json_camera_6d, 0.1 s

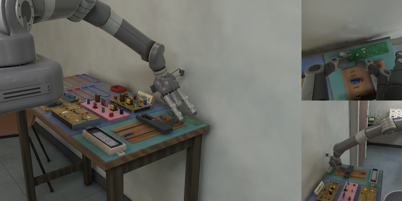R 106 40 1404, 35 85 40, 40 26 -88, 16, tips 0 -21 158, 30 123 158, 0 19 160, -30 123 159. Base. Camera 521, 1 -95 -33
{"arm": {"position": [0.106, 0.040, 1.404], "rotation": [0.848, -0.470, 0.247, 0.398, 0.256, -0.881], "gripper": 0.016, "thumb": [0.000, -0.021, 0.158], "index": [0.030, 0.123, 0.158], "middle": [0.000, 0.019, 0.160], "ring": [-0.030, 0.123, 0.159]}, "base": [0.000, 0.000, 0.000]}

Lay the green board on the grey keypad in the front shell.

{"arm": {"position": [0.117, 0.041, 1.397], "rotation": [0.820, -0.506, 0.268, 0.436, 0.248, -0.865], "gripper": 0.021, "thumb": [0.000, -0.023, 0.158], "index": [0.030, 0.124, 0.157], "middle": [0.000, 0.020, 0.160], "ring": [-0.030, 0.125, 0.157]}, "base": [0.000, 0.000, 0.000]}
